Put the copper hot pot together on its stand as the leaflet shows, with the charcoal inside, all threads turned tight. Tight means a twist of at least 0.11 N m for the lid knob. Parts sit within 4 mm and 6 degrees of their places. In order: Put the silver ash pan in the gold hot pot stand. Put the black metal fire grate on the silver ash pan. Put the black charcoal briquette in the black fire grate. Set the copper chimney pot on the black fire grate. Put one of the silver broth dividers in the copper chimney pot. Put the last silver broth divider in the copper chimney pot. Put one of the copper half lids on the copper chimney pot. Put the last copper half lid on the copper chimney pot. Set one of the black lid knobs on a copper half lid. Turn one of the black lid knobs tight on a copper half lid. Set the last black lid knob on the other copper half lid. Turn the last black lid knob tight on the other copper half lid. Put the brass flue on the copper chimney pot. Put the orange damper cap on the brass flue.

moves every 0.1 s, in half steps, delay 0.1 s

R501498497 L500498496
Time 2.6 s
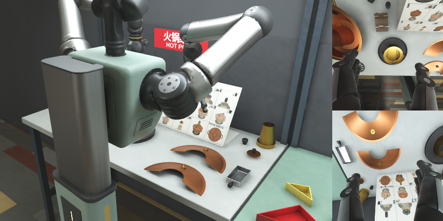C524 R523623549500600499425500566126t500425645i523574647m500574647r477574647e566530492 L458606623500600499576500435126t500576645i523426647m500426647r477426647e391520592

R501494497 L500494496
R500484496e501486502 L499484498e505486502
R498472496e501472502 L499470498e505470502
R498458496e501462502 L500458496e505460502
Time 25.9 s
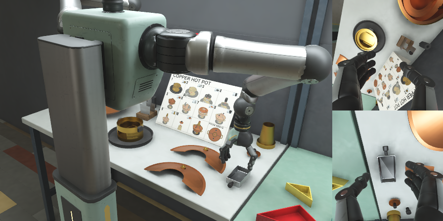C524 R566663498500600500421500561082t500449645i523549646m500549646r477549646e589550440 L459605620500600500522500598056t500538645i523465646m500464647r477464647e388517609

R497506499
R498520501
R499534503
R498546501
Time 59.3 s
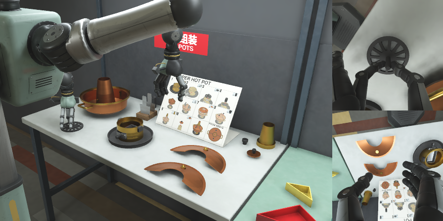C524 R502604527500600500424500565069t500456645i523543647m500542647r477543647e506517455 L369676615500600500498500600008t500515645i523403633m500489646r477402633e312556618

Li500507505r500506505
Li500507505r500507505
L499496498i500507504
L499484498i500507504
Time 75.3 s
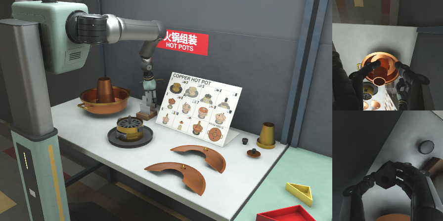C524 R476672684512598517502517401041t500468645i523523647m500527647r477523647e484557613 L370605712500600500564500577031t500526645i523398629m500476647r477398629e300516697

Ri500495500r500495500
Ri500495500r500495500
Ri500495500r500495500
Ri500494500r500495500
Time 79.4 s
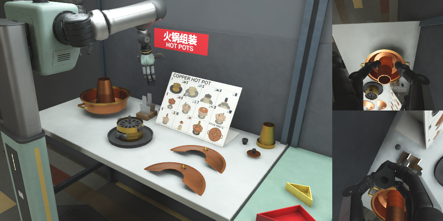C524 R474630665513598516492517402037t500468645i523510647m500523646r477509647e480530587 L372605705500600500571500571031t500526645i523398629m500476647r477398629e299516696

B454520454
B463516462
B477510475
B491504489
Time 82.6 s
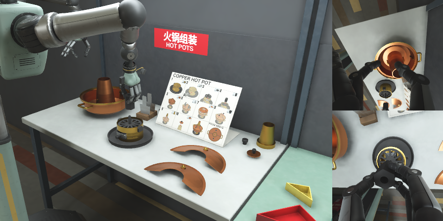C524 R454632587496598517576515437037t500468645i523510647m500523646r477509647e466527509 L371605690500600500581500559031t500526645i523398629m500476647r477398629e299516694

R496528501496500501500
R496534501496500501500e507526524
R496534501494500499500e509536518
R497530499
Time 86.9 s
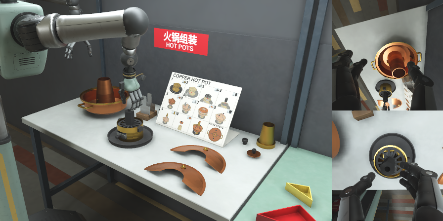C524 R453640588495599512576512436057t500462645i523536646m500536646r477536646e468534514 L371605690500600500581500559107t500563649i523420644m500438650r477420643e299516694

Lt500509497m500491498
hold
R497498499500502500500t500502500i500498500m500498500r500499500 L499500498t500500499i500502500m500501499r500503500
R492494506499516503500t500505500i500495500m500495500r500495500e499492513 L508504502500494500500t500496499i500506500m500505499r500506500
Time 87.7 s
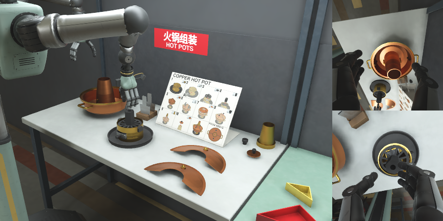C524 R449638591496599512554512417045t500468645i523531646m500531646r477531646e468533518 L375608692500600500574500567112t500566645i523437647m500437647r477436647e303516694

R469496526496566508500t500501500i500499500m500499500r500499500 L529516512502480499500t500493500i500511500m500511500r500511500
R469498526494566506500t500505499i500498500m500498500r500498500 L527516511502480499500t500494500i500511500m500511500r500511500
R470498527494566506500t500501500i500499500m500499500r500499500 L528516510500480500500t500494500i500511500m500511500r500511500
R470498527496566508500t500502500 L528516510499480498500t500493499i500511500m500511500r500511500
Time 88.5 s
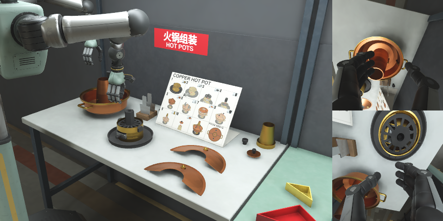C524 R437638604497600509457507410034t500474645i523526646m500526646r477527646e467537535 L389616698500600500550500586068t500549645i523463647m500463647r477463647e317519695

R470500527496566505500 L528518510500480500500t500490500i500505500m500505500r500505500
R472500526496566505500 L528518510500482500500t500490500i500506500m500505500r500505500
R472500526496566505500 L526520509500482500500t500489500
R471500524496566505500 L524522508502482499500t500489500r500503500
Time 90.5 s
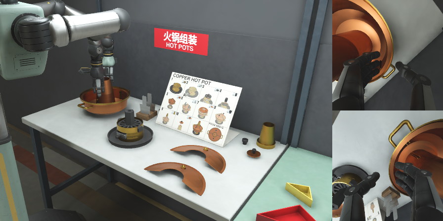C524 R406642636500600501484499599036t500472645i523526646m500526646r477526646e445540580 L408646707500600500508500600035t500528645i523474647m500474646r477474646e343538692

R483520511500538500500
R493512504500520500500
R498500501
hold
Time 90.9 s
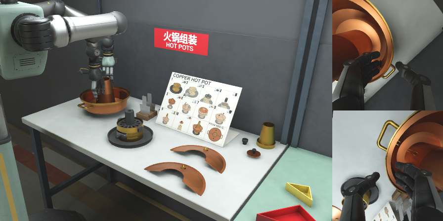C524 R403646639500600500508500600036t500472645i523526646m500526646r477526646e441544584 L408646707500600500508500600035t500528645i523474647m500474646r477474646e343538692

hold
hold
hold
hold
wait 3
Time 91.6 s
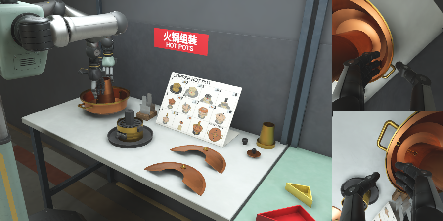C524 R403646639500600501508499600036t500472645i523526646m500526646r477526646e441544584 L408646706500600500508500600035t500528645i523474647m500474646r477474646e343538692

R503510498 L497508499
R504524499 L497522502
R504536502 L498536504
R507544503 L499544506
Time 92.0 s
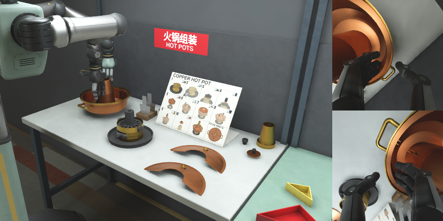C524 R403649639500600500508500600036t500472645i523526646m500526646r477526646e441546584 L408650707500600500508500600035t500528645i523474647m500474646r477474646e343540692

R504544499500500500500 L498544504
R501540497 L499542498
R499536498 L499536496
R500532500 L498530494
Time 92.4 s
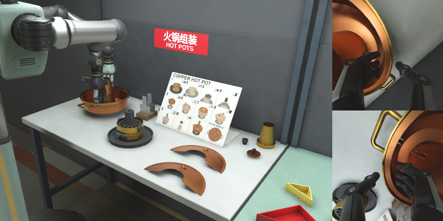C524 R404659640500600500508500600036t500472645i523526646m500526646r477526646e440552585 L408660708500600500508500600035t500528645i523474647m500474646r477474646e346546691

R499524503 L499522491
R499518503 L498518489
R501508502
L499500496
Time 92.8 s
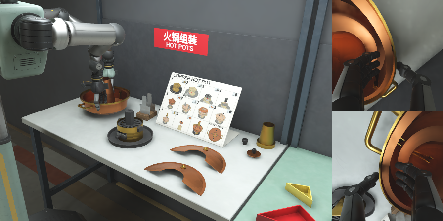C524 R404665641500600500508500600036t500472645i523526646m500526646r477526646e438556586 L407665707500600500508500600035t500528645i523474647m500474646r477474646e347550690

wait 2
Rt500501500i500499500m500499500r500499500 Lt500499500i500502500m500501500r500501500
R499498498t500505500i500496500m500496500r500496500 Lt500496500i500505500m500504500r500504500
Rm500496500 Li500505500
Ri500496500m500496500r500496500 Lt500496500i500505500m500504500r500504500
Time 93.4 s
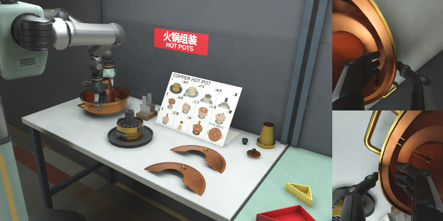C524 R404665641500600500508500600034t500473645i523524646m500525646r477525646e438556586 L407665707500600500508500600033t500527645i523476647m500475646r477475646e347550690

Rt500505500i500496500m500496500r500496500 Lt500496500i500505500m500504500r500504500
Ri500496500m500496500r500496500 Lt500496500i500505500m500504500r500504500
Rt500504500i500496500m500496500r500496500 Lt500496500i500505500m500504500r500504500
Rt500504500i500496500m500496500r500496500 Lt500496500i500505500m500504500r500504500
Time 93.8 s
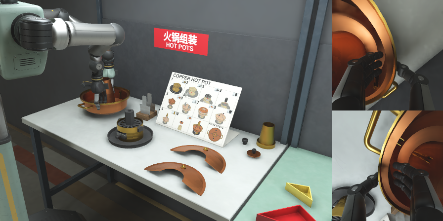C524 R404665641500600500508500600023t500479645i523520646m500520646r477520646e438556586 L407665707500600500508500600024t500522644i523482647m500480646r477480646e347550690

Rt500504500i500496500m500496500r500496500 Lt500496500i500505500m500504500r500504500
Rt500504500i500496500m500496500r500496500 Lt500496500i500505499m500504500r500504500
Rt500499500i500496500m500496500r500496500 Lt500496500i500505499m500504500r500504500
Rt500499500i500496500m500496500r500496500 Lt500496500i500501500m500504500r500504500
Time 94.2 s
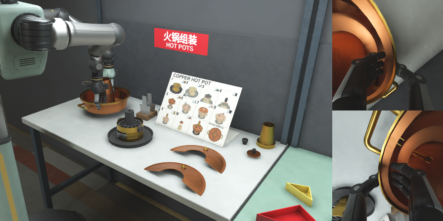C524 R404665641500600500508500600015t500482645i523515646m500515646r477516646e438556586 L407665707500600500508500600015t500518644i523487647m500485646r477484646e347550690

Ri500496500m500496500r500496500 Lt500501500m500504500r500504500
Ri500495500m500496500r500496500 Lm500504500r500499500
Ri500501500m500496500r500496500 Lm500504500r500499500
Rm500496500r500501500 Lm500505500
Rt500501500i500498500m500501500r500499500 Lt500490497i500506498m500504498r500506498
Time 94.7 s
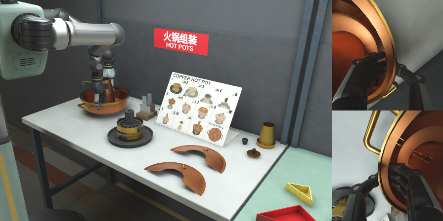C524 R404665641500600500508500600011t500481645i523512647m500510647r477511647e438556586 L407665707500600500508500600011t500518645i523487647m500490647r477486647e347550690

Rt500511496i500493498m500496498r500494498 Lt500481492i500511496m500509496r500511496
Rt500520491i500487495m500490495r500489495 Lt500474487i500515494m500513493r500515494
Rt500526487i500484493m500486493r500485493 Lm500514493
Rt500524488 Li500515494r500514495
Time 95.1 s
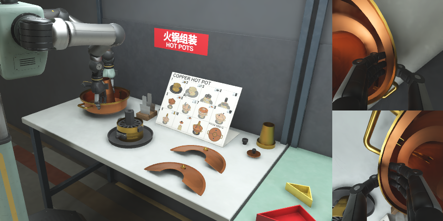C524 R404665641500600500508500600007t500484644i523511646m500509646r477510646e438556586 L407665707500600499508501600005t500514644i523489646m500491646r477488646e347550690

hold
Rm500487495
hold
hold
hold
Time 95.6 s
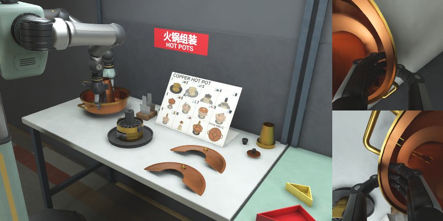C524 R404665641500600502508498600005t500485644i523510646m500508646r477510646e438557585 L407665707500600498508502600005t500514644i523490646m500491646r477489646e347551690

hold
R498494494
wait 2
R499482496 L499482498
R501468494e499478503 L499470496
R510456486497496499500e508466497 L499456488504496499500
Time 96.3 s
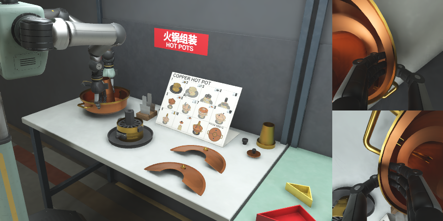C524 R404663641500600502508498600006t500485644i523510646m500508646r477510646e439556585 L407664707500600498508502600005t500514644i523489646m500491646r477489646e347550690

R523446473497490499500 L498444475504488499500
R545442456497480499500 L499440455504480499500
R564442441496472501500 L498444436503472501500
R572446438496468501500e551446442 L497450427503468501500
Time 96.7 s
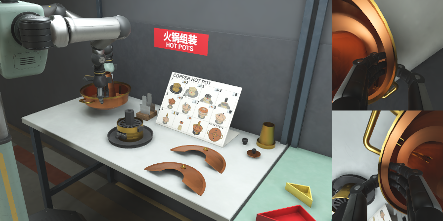C524 R411653634500600502496498600006t500485644i523510646m500508646r477510646e445548580 L407654700500600498496502600005t500514644i523490646m500491646r477489646e343544692

R574450438497466499500e542452441 L497452423503466501500
R572452442497466499500e537456440 L497456420503466501500e503484498
R572452445497466499500e531454438 L498456417503466501500i500514493m500512495r500514494e509484496
R569454449497466499500e523456444 L499456416503468501500e517486493
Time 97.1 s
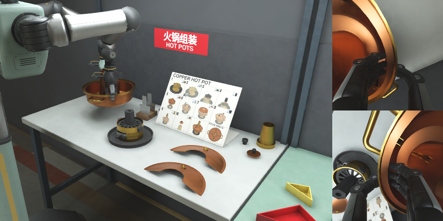C524 R428643621499600501471499596005t500485644i523510646m500508646r477510646e457537564 L407645684501600499471502596005t500514644i523490646m500491646r477489646e340541693

R572456452497466499500e520460443 L498458410503466501500e522488490
R570456453497466499500e515464447 L503458407503466501500e535476484
R567456456497466499500e511464452 L504460406503468501500e544468476
R568456457499466498500e506466455 L507460402501466502500e552470473
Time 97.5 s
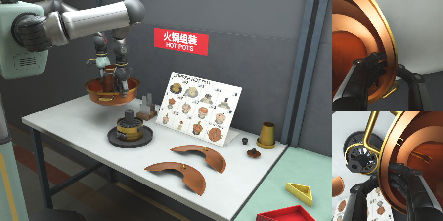C524 R443635610498600501448499585005t500485644i523509646m500507646r477509646e462529549 L407637666502600499447502585005t500515644i523490646m500492646r477489646e342537692

R565456461499464498500e504468459 L507460399501466502500e556464465
R562458463498464497500e499470467 L507462399501466502500e563466458
R562458466498466497500e498472472 L509462395501466502500e564462452
R558460468498466497500e496474476 L513464393501466502500e572460445
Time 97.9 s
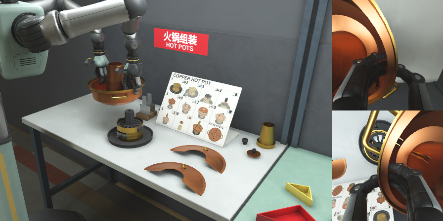C524 R458627601498600500427498568005t500485644i523509646m500507646r477509645e464522536 L408630645502600500426502568005t500515644i523490646m500492646r477490646e350530687

R557460470498466497500e494474480 L516464394501468502500e573472440
R553462472499466498500e494476484 L517466392501468502500e571472433
R550464474499464498500 L519468391499466503500e572466423
R548466475499464496500e500496486 L521470390499466503500e571476419
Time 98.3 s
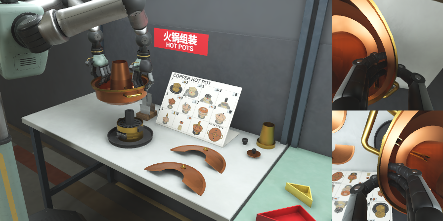C524 R471620594497600500412497547004t500485644i523508646m500507645r477509645e464517527 L412623623503600501412502547005t500515644i523490646m500492646r477490646e364523676

R545470475499466496500e501504487 L522476389499466503500e568494418
R543478474498466497500e498498494 L525482390499466503500e568504414
R538490477498468497500e498496501 L526494394499468503500e564512412
R528518484499474496500e504514507 L521522419499476503500e553526424
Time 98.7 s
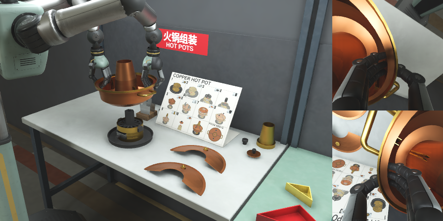C524 R482617587496600499403496522004t500485644i523508646m500506645r477509645e464516521 L417620600503600501402503522005t500515644i523490646m500492646r477490646e377521660

R518544491499482496500e512538507 L516548444499484503500i500513495m500510496e542542443
R505560497 L507562471499492503500e529546464
R499562503499498496500 L500564493e518544481
R495548503e509540511 L497550502499500503500e511536491
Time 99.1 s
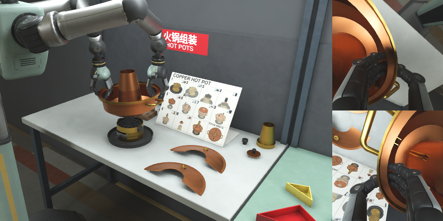C524 R486628584496600498401496511004t500485644i523507646m500506645r477509645e466523521 L420632590503600502401503511005t500515644i523490646m500492646r477490646e386528648

R495528503e508538504 L497528502e508524490
R494510502 L496512498e504510492
Ri500489495r500489496
hold
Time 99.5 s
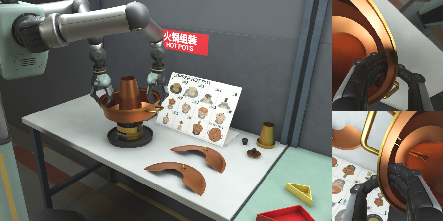C524 R486635584496600498401496511004t500485644i523508646m500506645r477509645e468530522 L420639590503600502401503511005t500515644i523490646m500492646r477490646e387534647

hold
hold
R494502506499502496500 L498498504501502504500
R493510504 L496502508
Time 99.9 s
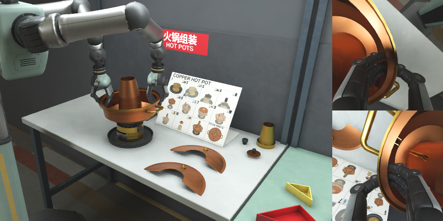C524 R486635584496600498401496511004t500485644i523508646m500506645r477509646e467530522 L420639590503600502401503511005t500515644i523490646m500492646r477490646e387533647

R492516506499504496500 L494504509499504503500
R490518507 L492504510499506503500
R490516507499504496500 L492504510
R492512506 L494502509
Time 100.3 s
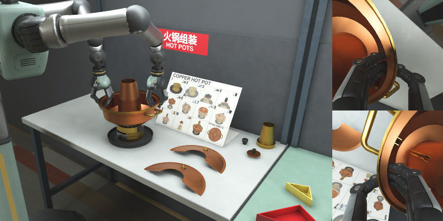C524 R485640585496600498401496513004t500485644i523508646m500506645r477509646e468532523 L419641592503600501401503513005t500515644i523490646m500492646r477490646e387535649

L496498505502502503500
R495496503501502494500
R497494502 L499492498499502503500
hold
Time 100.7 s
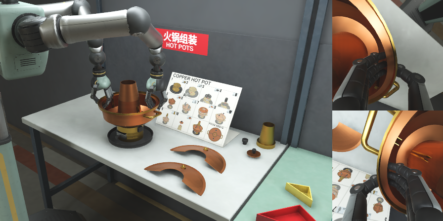C524 R484642585496600499401496514004t500484644i523508646m500507645r477509646e468534523 L419642593503600502401502514005t500515644i523490646m500492646r477490646e387535649

hold
hold
R495502503 L497500499
R495510503 L497508499
R495514503 L497512499i500514494
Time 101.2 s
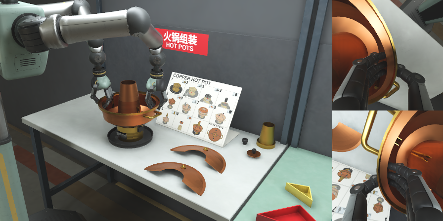C524 R484642585496600499401496514005t500484644i523508646m500507645r477509646e468534523 L419642593503600501401503514005t500514644i523490646m500492646r477490646e386536650

R498514504 L497512499
R498512504 L497512499
R497510502 L497512499
R495504503 L496504501
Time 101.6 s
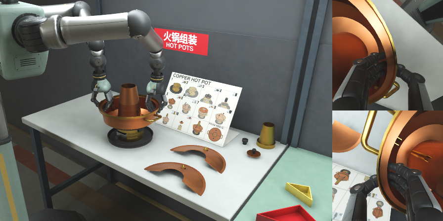C524 R484647585496600499401496514005t500484644i523508646m500507645r477509646e468537524 L419647593503600501401503514004t500514644i523490646m500492646r477490646e387539649

hold
hold
R497506502t500518491i500492496m500492496r500491496 L497502502t500482492i500511496m500507498r500509496
Rt500506498i500497499m500497499r500497499 Lt500494498i500504499m500502499r500503499
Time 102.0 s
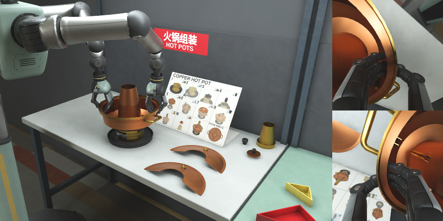C524 R484647585496600499401496514004t500485644i523508645m500506645r477509646e468537525 L419647593503600501401503514004t500514643i523490646m500492646r477491645e387539649

Rt500499500i500501500m500501500r500501500 L496502501t500501500i500499500m500499500r500499500
hold
Rt500499500i500501500m500501500r500501500 Lt500501500i500499500m500499500r500499500
Ri500501500m500501500r500501500 Lr500499500
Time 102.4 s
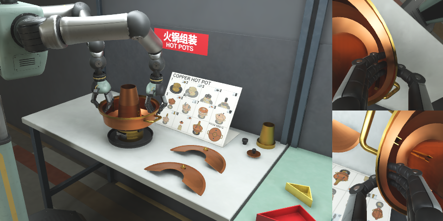C524 R484648585497600499401497514007t500483644i523509645m500508645r477510646e468537525 L419648593503600501401502514007t500516644i523488646m500491646r477489646e387540649

Rt500497500i500503500m500503500r500502500 Lt500503500i500497500m500497500r500497500
Rt500493500i500510500m500510500r500509500 Lt500508500i500491500m500490500r500491500
Rt500490500i500514501m500515501r500515500 Lt500512500i500485499m500484500r500487500
Rt500489500i500514501m500515501r500514500 Lt500512501i500487500m500486501r500488501
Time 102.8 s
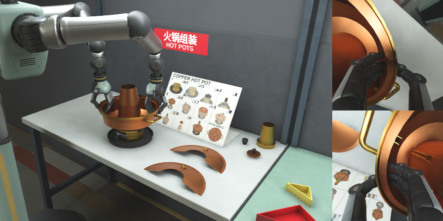C524 R484648586498600499401498514014t500480644i523512645m500511645r477514646e468537525 L418648593502600501401501514013t500518644i523485646m500487646r477485646e387540649

Rr500508501 Lt500507501i500493501
Rt500496500
Rt500500501i500502500
Rt500501500m500501500 Lr500499500
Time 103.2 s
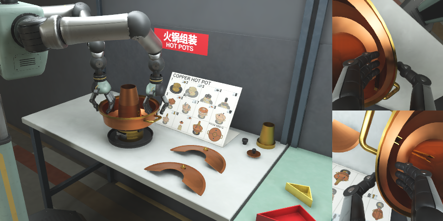C524 R484648586498600499401498515038t500471645i523526646m500526646r477527647e468537525 L418648593502600501401501514037t500529645i523473647m500474647r477474646e387540649

R498496501t500501500i500501500
R502490499 L492490503
R506482498 L488478503
R504470499 L491464501
R498458501 L494448499e496464501
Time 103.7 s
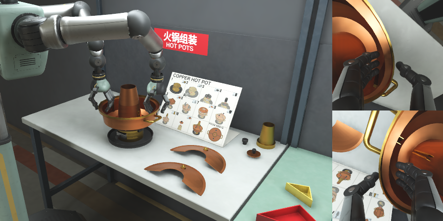C524 R485646585498600499401498515038t500471645i523527646m500527646r477527647e468537525 L417645593502600501401501514037t500529645i523473647m500474647r477473646e387538650

R496448501 L497436499
R497444499 L497430499
R497452499 L497418499
R496466501 L498410501
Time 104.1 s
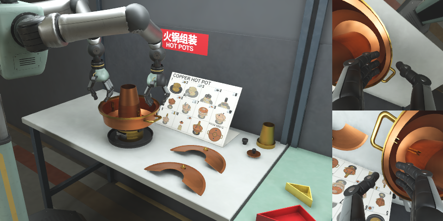C524 R486635585498600499401499515038t500471645i523527646m500527646r477527647e468531522 L417631593502600501401502514037t500529645i523473647m500473647r477473646e385530651

R496480501 L498406501e479426494
L499412498e475414488
L498430497e481440489
L497454499
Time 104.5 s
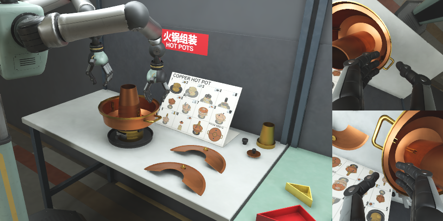C524 R485632585498600499401498515038t500471645i523527646m500527646r477527647e467529521 L418611593502600502401502514037t500529645i523473647m500473647r477473646e380514651

L497478502
hold
hold
L497500499
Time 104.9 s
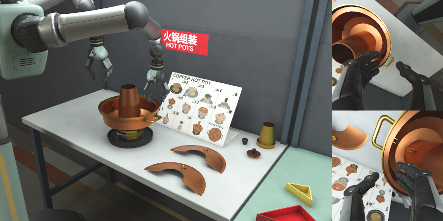C524 R485632586498600499401498515038t500471645i523527646m500527646r477527647e467529522 L418607593502600501401501514037t500529645i523473647m500473647r477473646e378510651

hold
hold
R497498502 L494500502
R495500503e499496513 L493500504
